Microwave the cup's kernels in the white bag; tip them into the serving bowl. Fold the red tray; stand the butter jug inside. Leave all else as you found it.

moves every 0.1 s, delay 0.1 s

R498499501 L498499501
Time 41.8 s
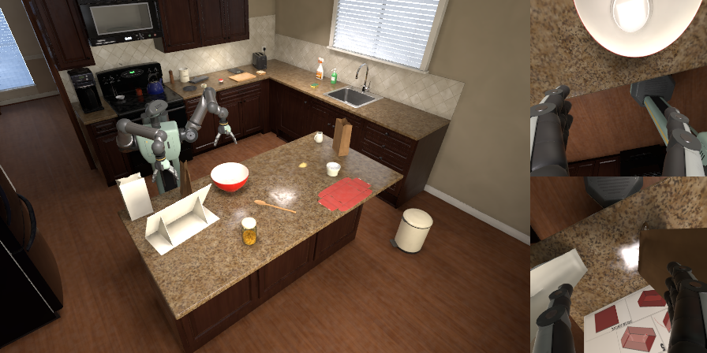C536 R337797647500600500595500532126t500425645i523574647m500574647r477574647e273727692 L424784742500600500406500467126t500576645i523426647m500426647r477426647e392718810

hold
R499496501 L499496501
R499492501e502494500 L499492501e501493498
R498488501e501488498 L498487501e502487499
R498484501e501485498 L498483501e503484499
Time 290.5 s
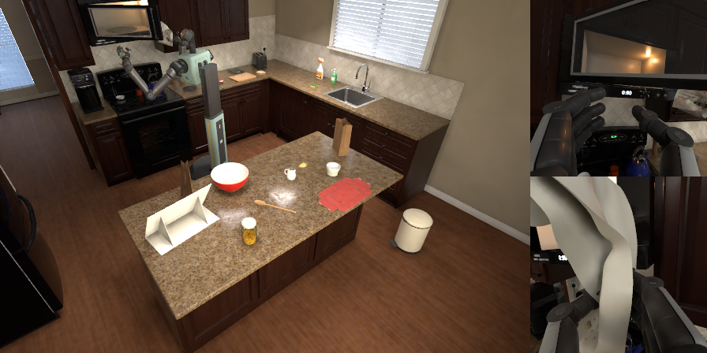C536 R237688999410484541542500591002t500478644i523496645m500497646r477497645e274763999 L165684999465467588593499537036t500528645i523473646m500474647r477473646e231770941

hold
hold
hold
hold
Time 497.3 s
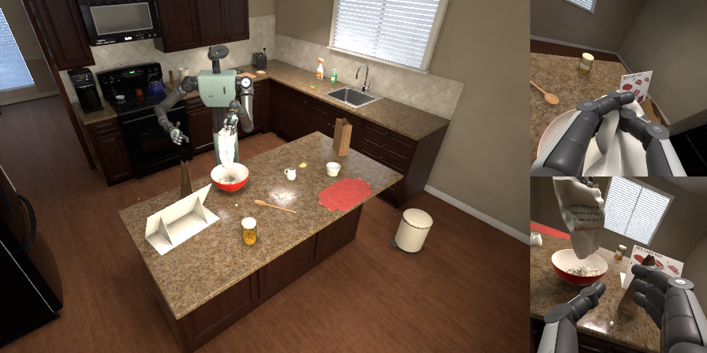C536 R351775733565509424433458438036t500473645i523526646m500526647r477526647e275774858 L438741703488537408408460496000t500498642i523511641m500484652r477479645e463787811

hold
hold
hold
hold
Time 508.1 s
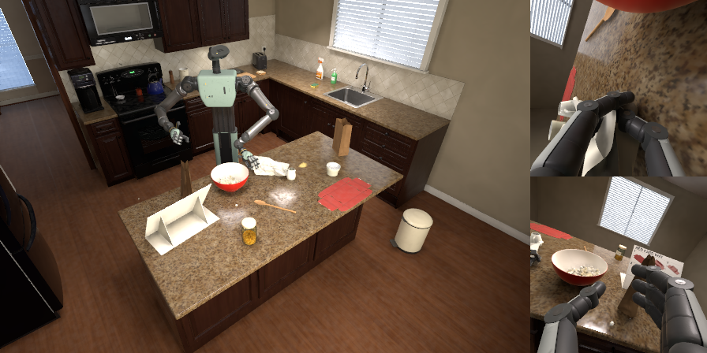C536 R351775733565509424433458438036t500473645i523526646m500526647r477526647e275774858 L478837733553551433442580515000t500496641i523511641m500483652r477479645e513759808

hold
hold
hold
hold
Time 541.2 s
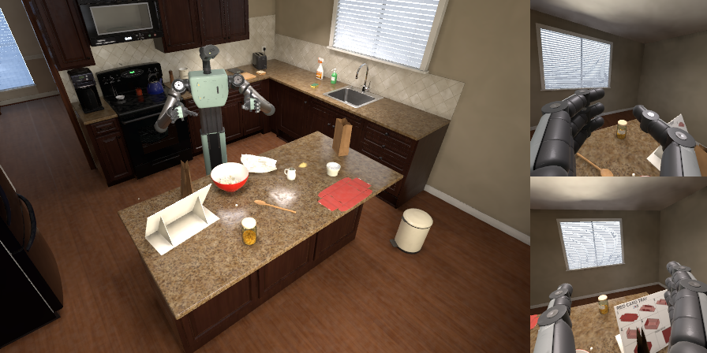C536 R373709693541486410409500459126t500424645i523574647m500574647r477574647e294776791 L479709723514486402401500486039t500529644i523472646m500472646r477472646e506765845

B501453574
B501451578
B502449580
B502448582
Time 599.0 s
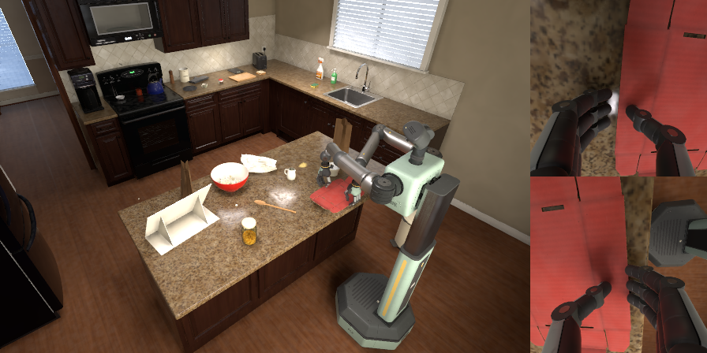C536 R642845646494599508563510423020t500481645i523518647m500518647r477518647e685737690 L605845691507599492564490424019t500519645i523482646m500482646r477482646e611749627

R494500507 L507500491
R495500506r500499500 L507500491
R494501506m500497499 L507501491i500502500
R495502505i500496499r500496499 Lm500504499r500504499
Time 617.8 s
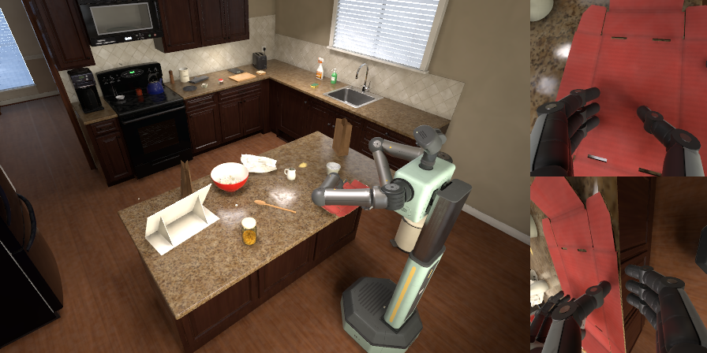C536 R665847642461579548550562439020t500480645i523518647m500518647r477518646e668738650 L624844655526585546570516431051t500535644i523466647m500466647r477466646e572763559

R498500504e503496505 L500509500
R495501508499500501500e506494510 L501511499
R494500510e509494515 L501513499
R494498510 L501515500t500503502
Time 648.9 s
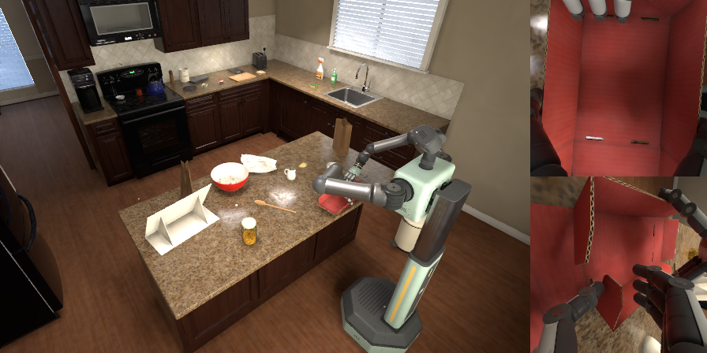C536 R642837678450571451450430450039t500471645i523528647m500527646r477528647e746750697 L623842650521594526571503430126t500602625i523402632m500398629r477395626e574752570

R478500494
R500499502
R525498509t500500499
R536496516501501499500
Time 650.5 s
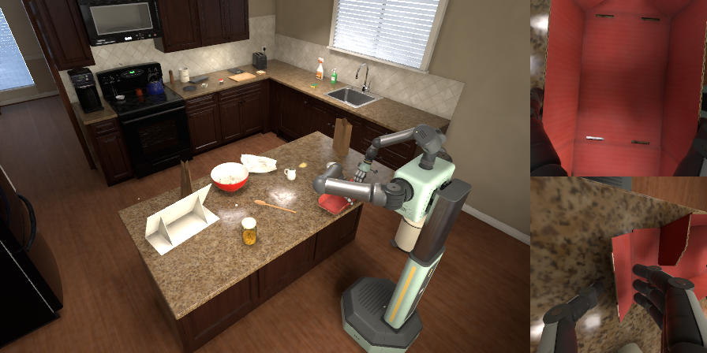C536 R669841695469590470436457437039t500471645i523528647m500527646r477528647e756740697 L623842650521594526571503430126t500602625i523403632m500398629r477395627e574752570

hold
hold
hold
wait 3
R493500492
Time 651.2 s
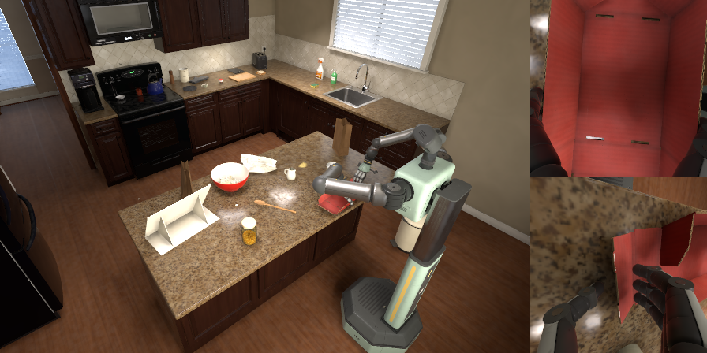C536 R669841695470591471435458436039t500471645i523528647m500527646r477528647e756740697 L623842650521594526571503430126t500602625i523403632m500398629r477395627e574752570

R486502484499499500500
R483502481
R484500483
R486499485
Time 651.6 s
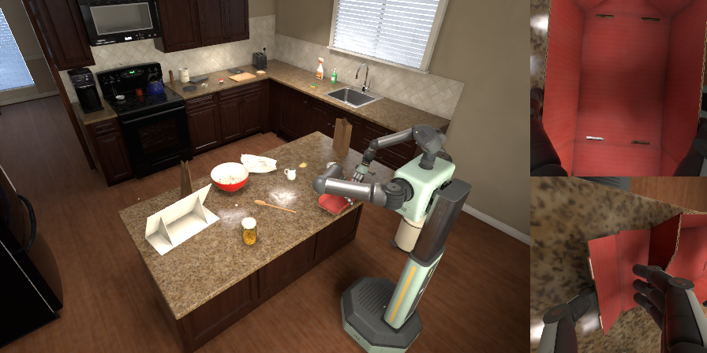C536 R664842689470591470436458436039t500470645i523528647m500527646r477528647e752741697 L623842650521594526571503430126t500602625i523403632m500398629r477395627e574752570

R487499486
R488498487t500500499
R489496487 Lt500497503m500502501r500504503
R488495487t500503499
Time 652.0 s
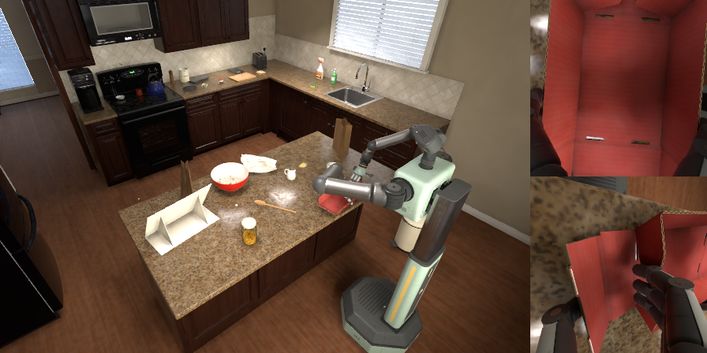C536 R659842684470591470436458436043t500467645i523528647m500527646r477528647e748742697 L623842650521594526571503430126t500602625i523403632m500398629r477395627e574752570

R488493487e489495500
R488492487498500502500t500506499
R488490487496500504500t500507499
R490490489494500507500
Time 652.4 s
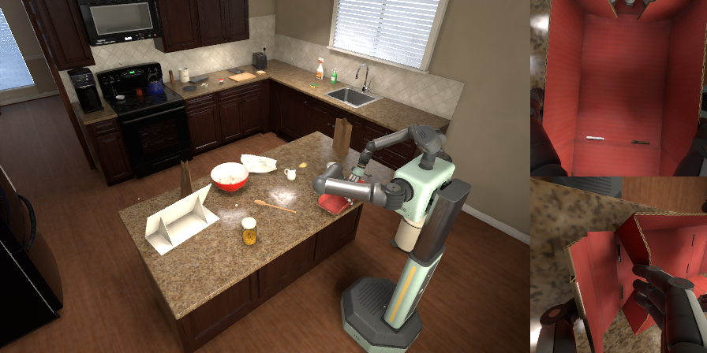C536 R654839679469589468436455437042t500468645i523528647m500527646r477528647e744741697 L623842650521594526571503430126t500603625i523403632m500400630r477396627e574752570

R492491491492500508500t500506499 Lt500496503m500499500r500502502
R493491492492500508500t500507499
R495491494492500508500
R505487504493500507500 Lm500503502r500505504
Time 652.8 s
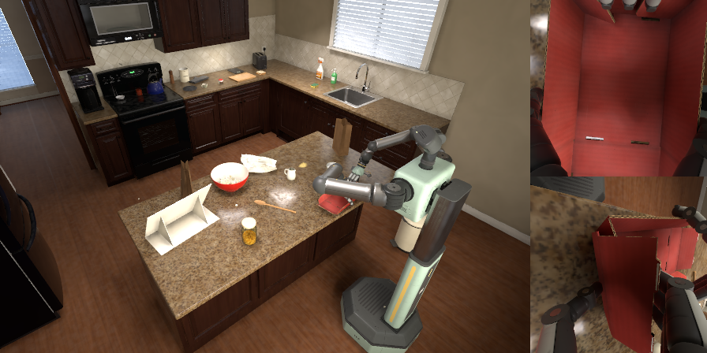C536 R650835676459582459442442443040t500469645i523528647m500527646r477528647e748743697 L623842650521594526571503430126t500602625i523403632m500397628r477394626e574752570

R516483515496500505500
R520479519497500504500t500505499
R519478519496500503500
R520482521497500502500t500502500
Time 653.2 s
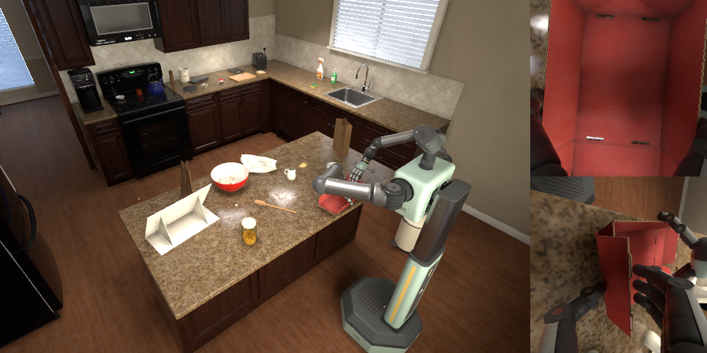C536 R656829681454576454446435446036t500473644i523528647m500527646r477528647e758743696 L623842650521594526571503430126t500601625i523403632m500399629r477395627e574752570

R523490522497500502500t500498501e516495497
R525495524497500502500t500496501e513495497
R523498523497500502500
R514499514
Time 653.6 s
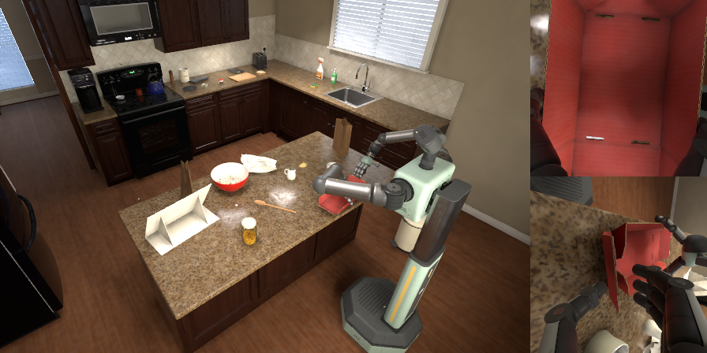C536 R667823692451572451449430450037t500473645i523528647m500527646r477528647e767741695 L623842650521594526571503430126t500601625i523403632m500399629r477396627e574752570

hold
Rt500499500
R499499499
R500500500t500502500i500497500m500499500r500498500
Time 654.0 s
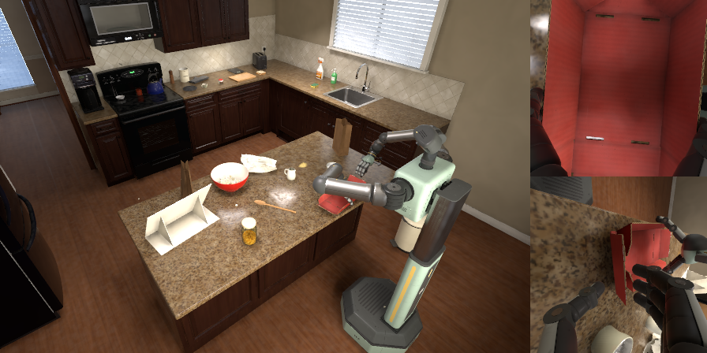C536 R669823695450571450450429450039t500471645i523528647m500527646r477528647e768741694 L623842650521594526571503430126t500601625i523403632m500399629r477396627e574752570

R503505502t500505500i500494500m500495500r500494500
R504510503501500501500t500509500m500492500r500491500
R502513501t500505500i500494500r500494500
R499514497t500505500i500494500m500495500r500494500
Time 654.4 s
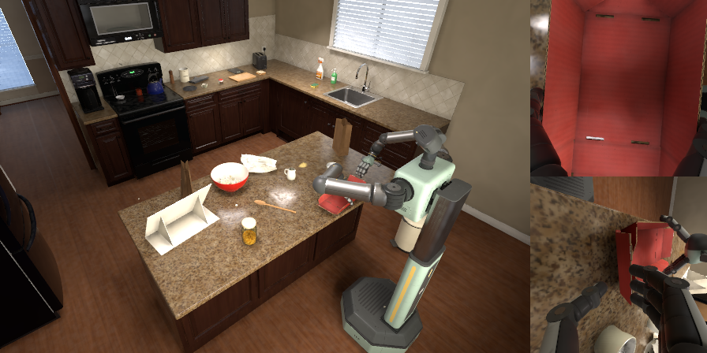C536 R670826696450571450450429450028t500477645i523522647m500522647r477522647e769742694 L623842650521594526571503430126t500601625i523403632m500399629r477396627e574752570

R496514494t500502500i500498500m500499500r500499500
R493512492t500507498i500497499m500497499r500496499
R489507488499500501500t500501500i500498500m500499500r500498500
R485502484498500502500t500502500i500498500r500498500
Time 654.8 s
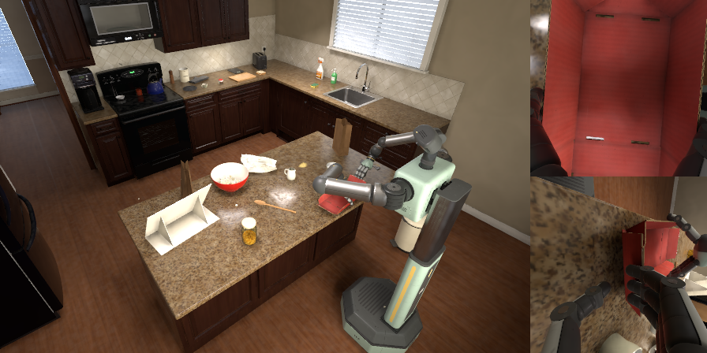C536 R668832694449570450450429450020t500481644i523518647m500519646r477518646e767745695 L623842650521594526571503430126t500601625i523403632m500399629r477396627e574752570

R483499482497500503500t500508497i500495498m500496499r500495498
R483499482497500503500t500515494i500491497m500492498r500492497
R483500481497500503500t500512496i500493498m500493498
R483501481497500504500t500494503i500503502m500502502r500504502
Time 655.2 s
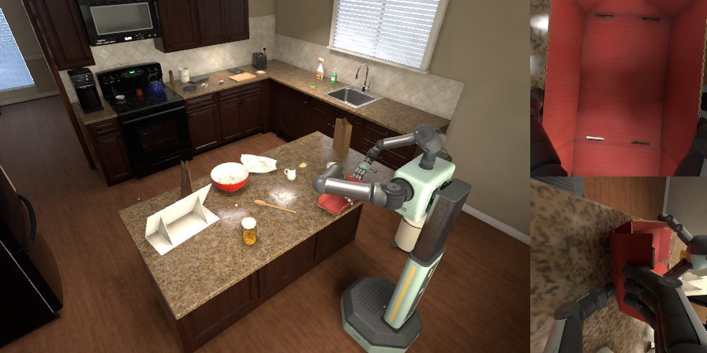C536 R661832687447566447453425453005t500490641i523512645m500513645r477512644e764748695 L623842650521594526571503430126t500601625i523403632m500399629r477396627e574752570

R484503481496500505500i500506502m500506503e492509501
R485505481496500504500i500506502m500507503
R493507480501500498500i500504501m500505502r500504502
R499507478508500491500i500501500r500503500 Lr500503502
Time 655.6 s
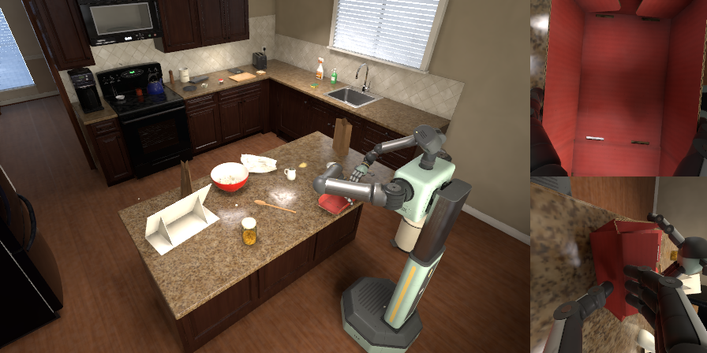C536 R654833679443561444457420457016t500483645i523516647m500517647r477516647e761752696 L623842650521594526571503430126t500601625i523403632m500399629r477396627e574752570

R503508479515500485500t500499500r500502500
R504510483519500481500m500499500
R504515486520499479500m500497499r500498500
R505520485520499478500i500494500m500494499r500497500e450482501
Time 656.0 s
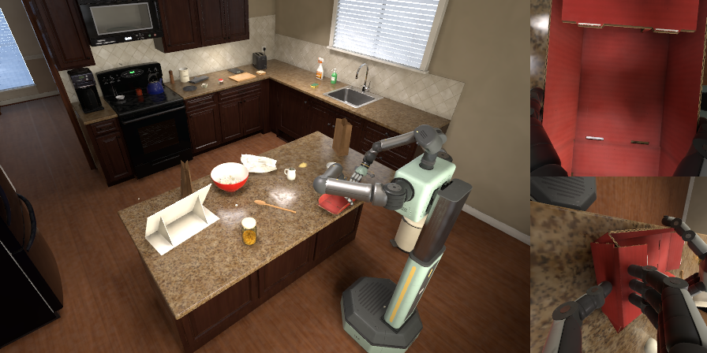C536 R654833674457581460443441443023t500482645i523521646m500522648r477520647e756746697 L623842650521594526571504430126t500601625i523403632m500399629r477396627e574752570

R505526484521499476500i500494500m500493499r500496500e437482498
R507533484522499475500i500494502m500493500r500497501e428488493
R498500500500500500500t500498500i500498503m500497501r500501502e499499500 L498500500500500500500r500501501
R502502504i500502505m500500503r500505504e524511503
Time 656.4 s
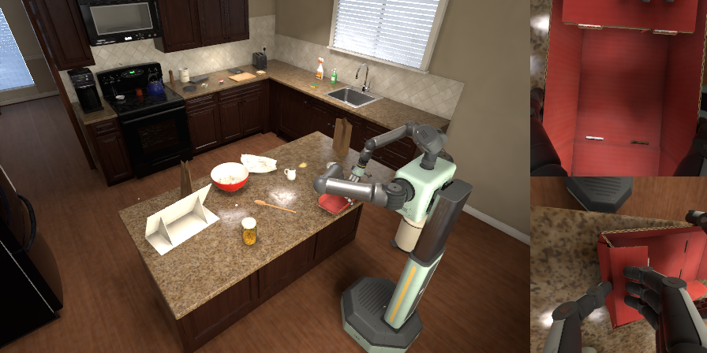C536 R652831671477595481433470432016t500481645i523513643m500514644r477512644e736734696 L623842650521594527571504430126t500601625i523403632m500399630r477397628e574752570

Rt500498500i500504504m500503502r500506503
Rt500499500i500504503m500503501r500503501
Ri500504502r500501499 Lt500496503
R502507495503500497500t500502500i500498501m500498500r500496499
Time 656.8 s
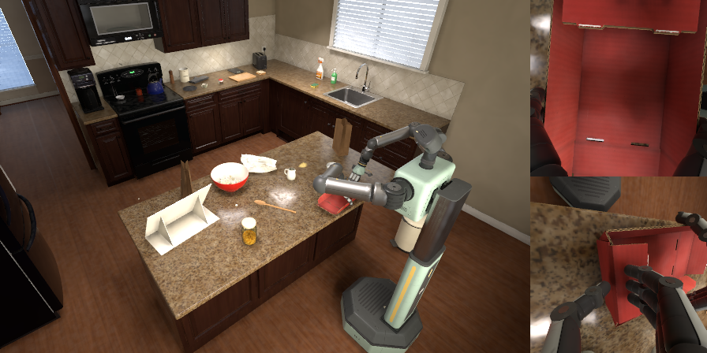C536 R652831673469591473435459436021t500479645i523516647m500518647r477519648e743737697 L622842650520594526571505430126t500601626i523404633m500400630r477396627e574752570

R507522492512500487500t500505500i500494500m500494500r500493499e465509497 L501501498
R512539488522499476500t500505500i500495501r500495500e432513491
R517553486525499472500t500505500i500497501r500495500 Lt500498502r500502501
R497501502501500500500t500499500i500504502m500502501r500503501 L499500500500500500500t500499502i500501501m500501501
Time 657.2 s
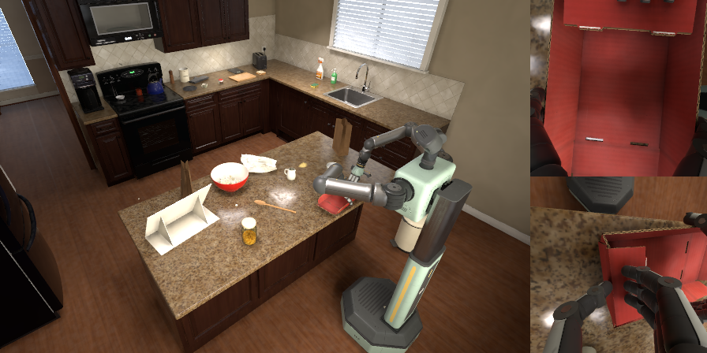C536 R651831672478596481432472433014t500483645i523513645m500514646r477514646e736736697 L622842650521594527571505430126t500600627i523404633m500400630r477396627e574752570

Ri500506502m500503501 Lr500501501
Rm500503500
Ri500505501m500503500 Lt500496504r500499499
Rr500501500 Lt500496503r500503503
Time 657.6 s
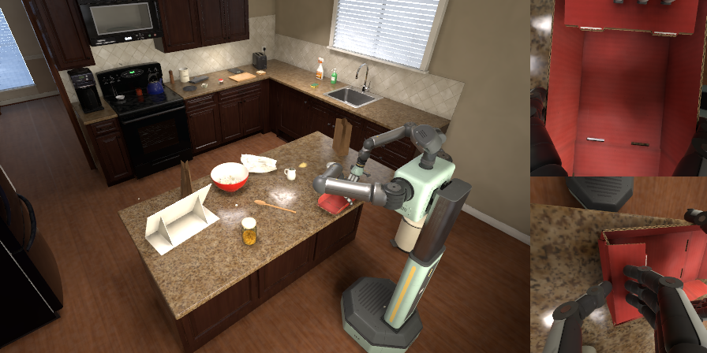C536 R651831672478596481432471433016t500482645i523515646m500516646r477516647e736736696 L622841650520594527571505429126t500602626i523405634m500401631r477397628e574752570

Ri500504502m500501501
R502499501m500499500 Lt500497502
R503497502t500501499 Lr500504503
R504499503 Lt500498502
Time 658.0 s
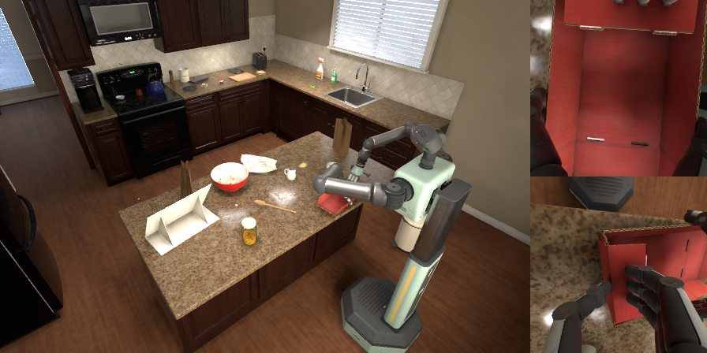C536 R651830673478596482432472432019t500481645i523517647m500518647r477517647e736736696 L622841650520594527571505430126t500600626i523405634m500401631r477397628e574752569

R504501503i500502501
hold
Rt500500501
Ri500499500
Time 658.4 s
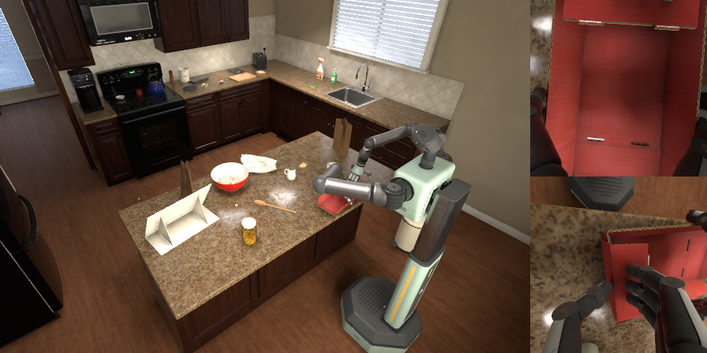C536 R652830673478596482432472432017t500482644i523519647m500517647r477517647e737736697 L622841650520594527571505430126t500601626i523405634m500401631r477398629e574752569

hold
Ri500498500
R502503501
R502505502i500497500
R502507502 Lt500496503r500502501
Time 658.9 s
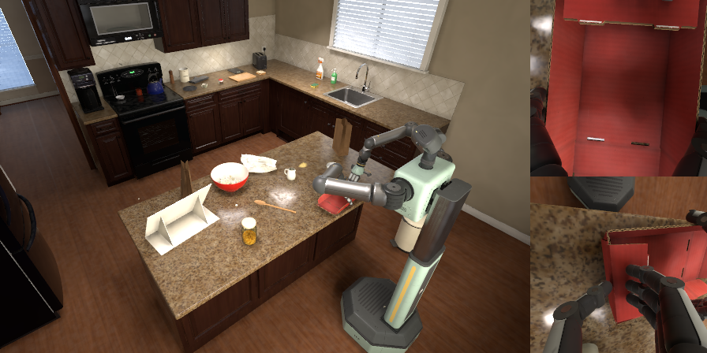C536 R652830673478596482432472432017t500482645i523519647m500517647r477517647e737736697 L622841650520594527571505430126t500601626i523405634m500401631r477398629e574752570

R502508501i500496499
R502509501
R502509501i500495499
Ri500495499r500499500
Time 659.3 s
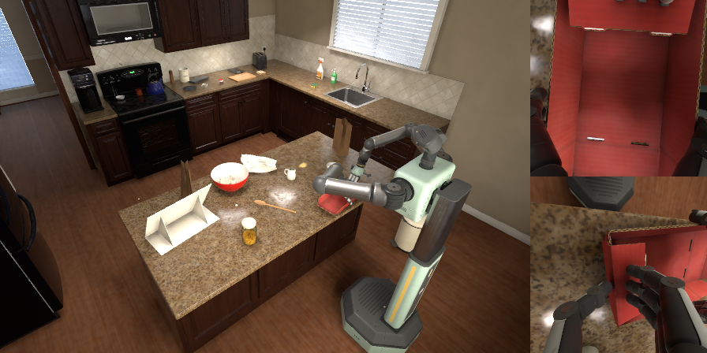C536 R652832673478596481432471433017t500482645i523519647m500517646r477517647e737737697 L622841650520594527571505430126t500600627i523405634m500401631r477401630e574752570

Ri500494499 Lt500497503i500501500r500498499
hold
hold
R502508502i500493499 Lm500501501r500502502
R503510502m500499501 Lr500503502
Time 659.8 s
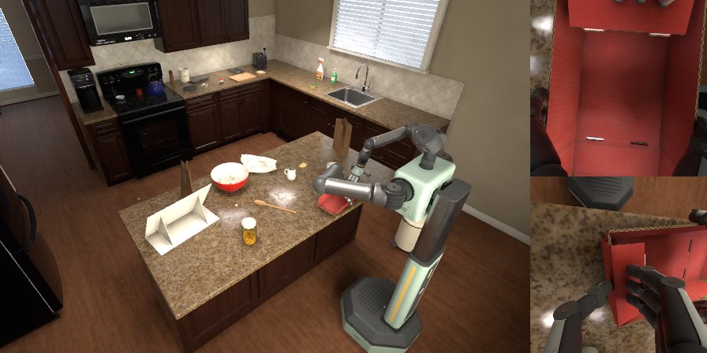C536 R652832673477596481432471433017t500482645i523519647m500517646r477517647e737737697 L622841650520594527571505430126t500599627i523406634m500401631r477398628e574752570

R504512503i500492499
R504514503i500492498 Lr500503502
R504516503 Li500501500m500501500
R504518503i500491498
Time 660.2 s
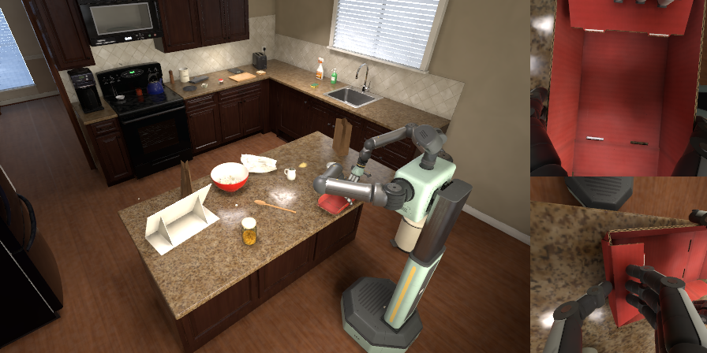C536 R652832673477595480433470433017t500482645i523519647m500517646r477516647e738738697 L622841650520594527571505430126t500599628i523406634m500402632r477400630e574752570

R505520504 Lt500497503i500501501
R500500501500500500500t500500499i500491498 L500500501t500496503i500501501m500501501r500502501
Ri500490498m500500502
hold
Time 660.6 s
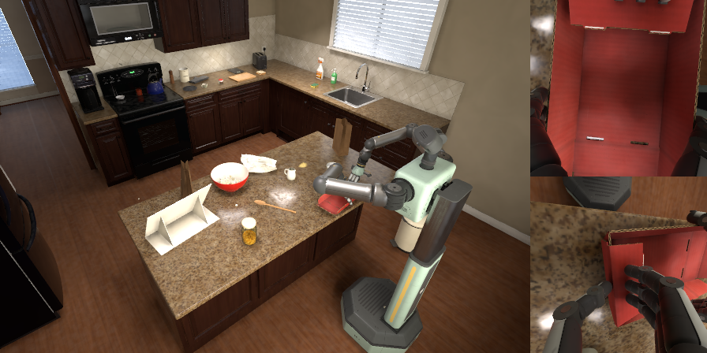C536 R651832674476595479433468433017t500481645i523515646m500516647r477516647e739738697 L622841650521594527571505429126t500599628i523407634m500403632r477401631e574752570

Ri500494499m500500499
Ri500495499m500500499
L501501499t500496503r500499499
Rt500502500i500497499
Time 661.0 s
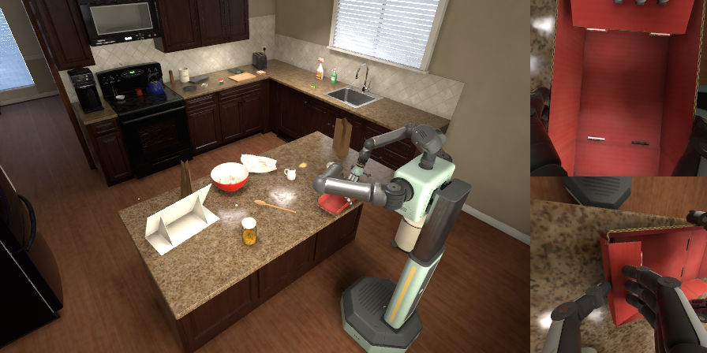C536 R651832674476595480433469433018t500480645i523514646m500516647r477516647e738738697 L622841650521594527571505429126t500598629i523407635m500404633r477402631e574751570

hold
Rt500503500i500498499
hold
Ri500498500
Ri500498500
Rt500503499i500498500
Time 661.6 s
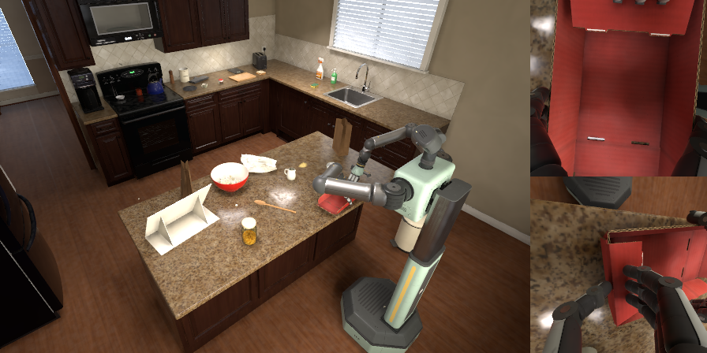C536 R651832674476595480433469433017t500481645i523515646m500516647r477516647e738738697 L622841650520594527571505429126t500598629i523407635m500404633r477402631e574751570

Ri500499500
hold
L501500499
L502499498
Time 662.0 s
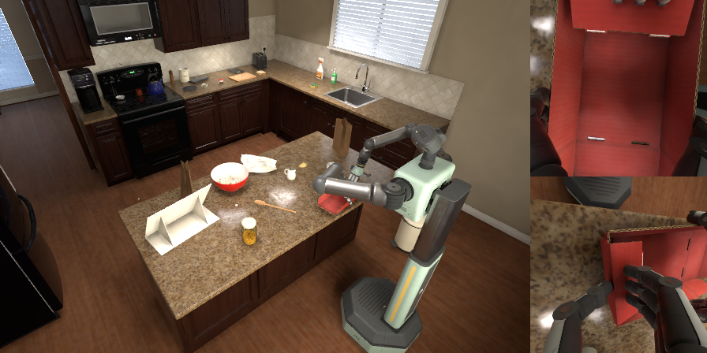C536 R651832674476595480433469433017t500482645i523515647m500516647r477516647e738738697 L622841650520594527571505429126t500598629i523407635m500404633r477402631e574751570

Ri500499500 L502498498
Lt500497503
hold
Rt500501500i500500499
Lt500497502i500501501m500501500
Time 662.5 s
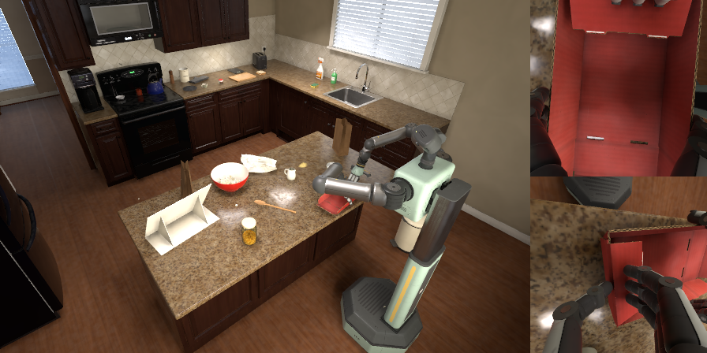C536 R651832674476595480433469433016t500482645i523516647m500516647r477516647e738738697 L622841650521594527571505429126t500597630i523407635m500404633r477402631e573751569

Lr500501500
hold
Ri500500501 Li500501500
Li500501500m500501500
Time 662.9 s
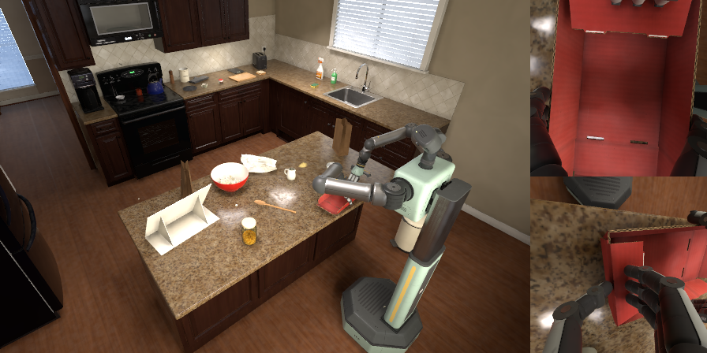C536 R651832674476595480433469433017t500482645i523516646m500516647r477516647e738738697 L622840650521594527571505429126t500596630i523408635m500405633r477403632e573751569

hold
R501503499 Lt500499500i500499500m500499500r500499500
R501504499 Lt500501500
Ri500500501 Lt500501499i500498499m500498499r500499499
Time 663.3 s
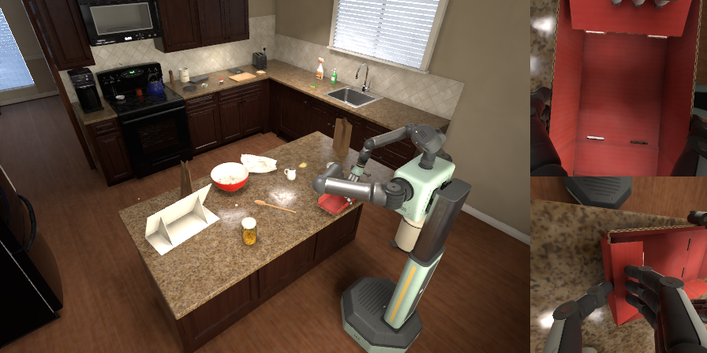C536 R651832674476595480433469433016t500482645i523516646m500516647r477516647e738738697 L622840650521594527571505429126t500596630i523408635m500405633r477403632e573751569

Lt500502499i500498499m500498499
Lt500501499i500498499r500499500
Rt500500499 Lt500503497i500495498m500496497r500495497
Lt500503497r500495497
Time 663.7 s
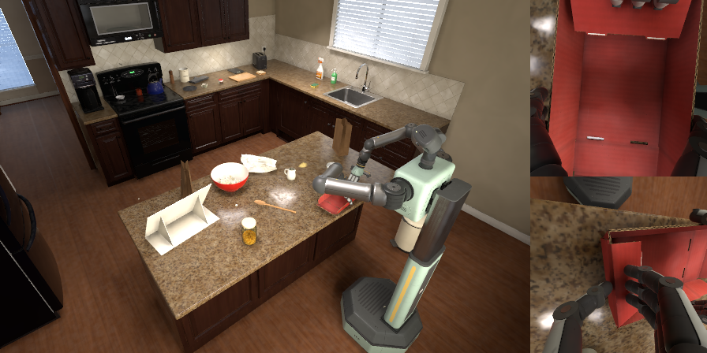C536 R651833674476595480433469433016t500482645i523516647m500516647r477516647e738739697 L622841650520594527571505430126t500598629i523405634m500402632r477400630e573751569

Lr500498498
Li500497497m500498498
Lt500502499i500497497
Rt500501501 L501499499t500502499i500497497m500498499
L501498499i500498498
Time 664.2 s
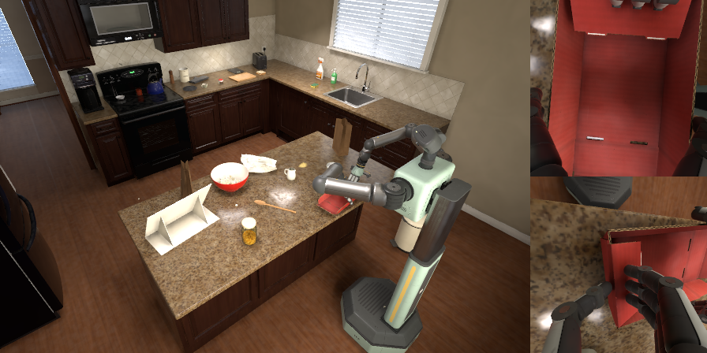C536 R651833674476595480433469433017t500482644i523516647m500516647r477516647e738739697 L622841650521594527571505430126t500601626i523400631m500400630r477398629e574751569

Lr500499499
Li500499499
hold
Lt500498501i500501500m500501500r500501500
R501500500 Lt500495504i500505503m500505503r500505503
R501498500 Lt500494505i500506504m500505503r500506504
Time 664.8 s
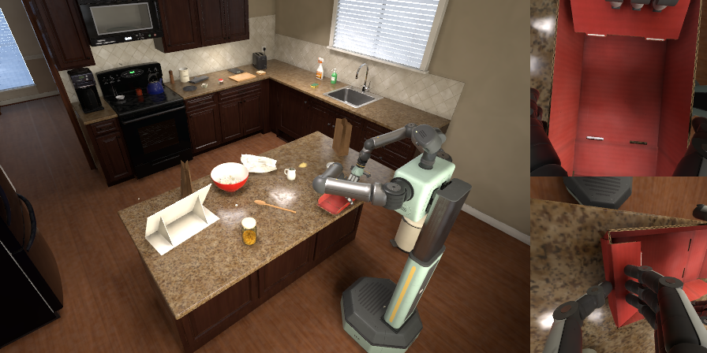C536 R651833674476595480433469433017t500482645i523516647m500516647r477516647e738739697 L622840650521594527571505430126t500601626i523400630m500399629r477401631e574751569

Ri500501500 Li500506503m500506503r500499500
Rt500501499 Lt500501499i500506503m500506503
Li500505503m500506503r500499500
Ri500499500 Li500505504m500499500r500499499
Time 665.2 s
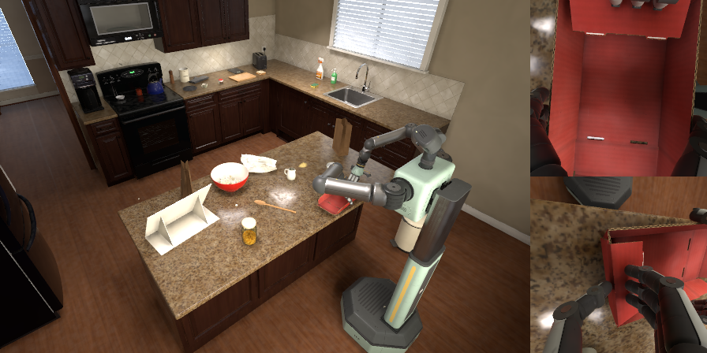C536 R651832674476595480433469433017t500482645i523517647m500516647r477516647e738738697 L622840650520594527571505430126t500599628i523408634m500406634r477400631e573751569

R501499499i500499500 Li500505504m500499500
Li500501500m500501501
R501500499 Lt500496503i500503501m500505503r500501501
Lt500492506i500505503m500507504r500503503
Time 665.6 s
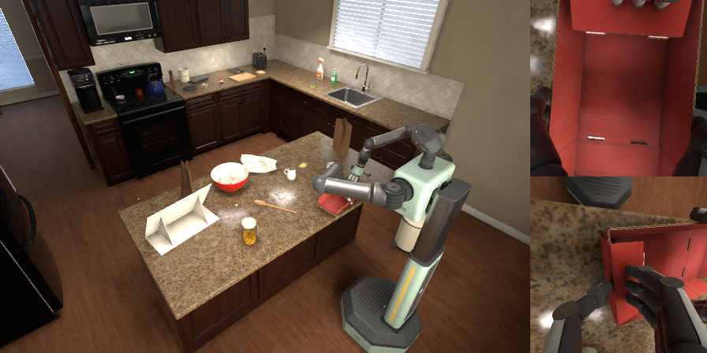C536 R651832674476595480433469433017t500482645i523517647m500517647r477516647e738738697 L622840650520594527571505430126t500600627i523409635m500406634r477400630e573751569

Lt500490507i500507503m500507504r500504503
Ri500499500 Li500506504
Lt500493505i500506503m500506503r500503502
Rt500499500 Lt500493505i500506504m500506504r500503502
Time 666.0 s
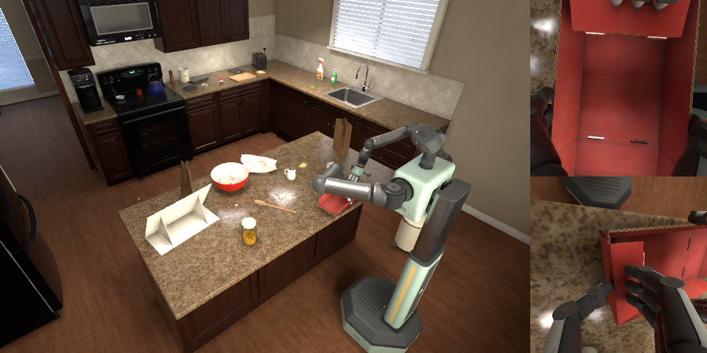C536 R651832674476595480433469433017t500482645i523517647m500517647r477516647e738738697 L622840650521594527571505430126t500595631i523412637m500409636r477403633e573751569

Ri500498500 Lt500486508i500511505m500510505r500507504
Lt500482510i500514506m500513506r500509505
Li500513506r500507505
Lt500483509i500514507m500512507r500509505
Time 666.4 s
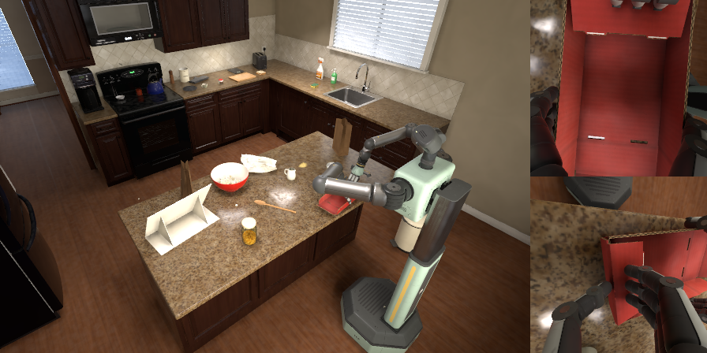C536 R651832674476595480433469433017t500481645i523517647m500517647r477516647e738738697 L622840650521594527571505430126t500585637i523419640m500417639r477411637e573751569

Lt500485507i500513506m500510505r500508503
Lt500481509i500517508m500514507r500513505
Lt500478509i500520508m500517507r500514506
hold
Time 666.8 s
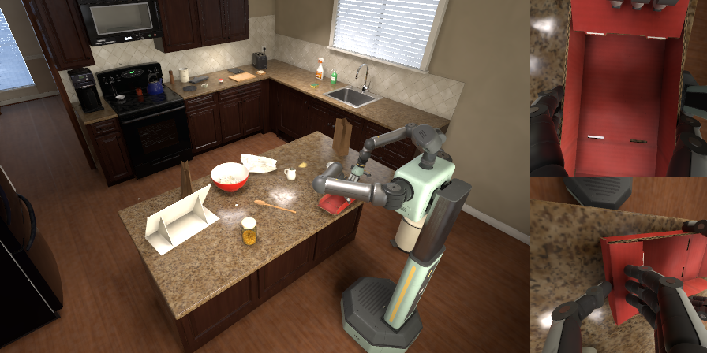C536 R651832674476595480433469433018t500481645i523516647m500517647r477516647e738738697 L622839650521594527571504430126t500581640i523423644m500423643r477420641e573751569

Rt500501500
Lt500478508r500510504
Lt500480508i500518506m500514505
Lt500483507i500516505m500512505r500509504
Lt500485507i500515505m500511505
Lt500487506i500514505m500510504
Ri500499500 Lt500488506i500513505m500510504
Lt500489505i500512504m500509503
Lm500508503r500510504
Lt500489506i500511504m500507503
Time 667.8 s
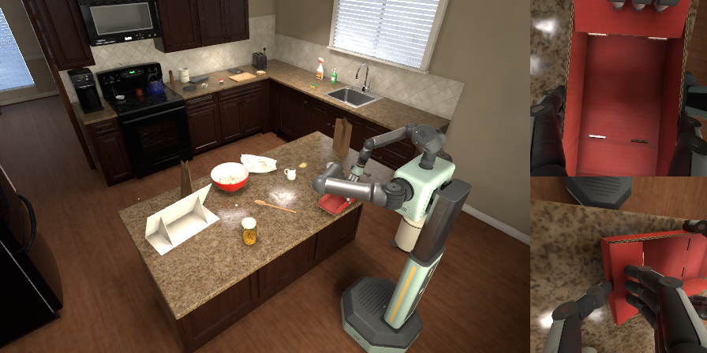C536 R651832674476595480433469433017t500482645i523516647m500517647r477516647e738738697 L622839650520594528571505430126t500585639i523425645m500423644r477422643e573751569

Lr500509504
Lt500490505i500510504m500506503r500507503
Ri500500499 Lt500492504i500508503m500505502r500504502
Lt500493504m500504502r500503502
Li500507502m500503501r500502501
Rt500501500i500499500 Lt500494503i500506502
Lt500494503m500502501r500502501
hold
Lt500495503
Li500505502
Ri500499501 L501499499500500500500m500502501
